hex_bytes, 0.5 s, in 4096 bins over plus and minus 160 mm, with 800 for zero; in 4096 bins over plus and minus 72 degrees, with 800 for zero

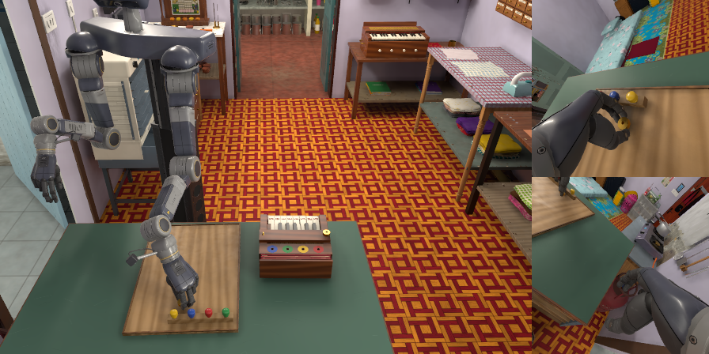R -738 892 1211, 0 100 0, 11 0 -99, 64, tips 15 7 125, 24 86 125, 6 86 125, -10 40 66, -22 39 59. L -254 1033 854, 0 100 1, -69 -1 73, 19, tips 15 -30 124, 24 -65 126, 6 -63 125, -10 -40 61, -21 -39 55. Base. Camera 1890, 0 56 83, 100 0 0

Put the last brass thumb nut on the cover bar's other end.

8008008008008008005538008008008008008008008008008008008008008008005A97F74BA8008026F3F618087E58007F98118017F68157FB8037F77D07F47F17D6800800800
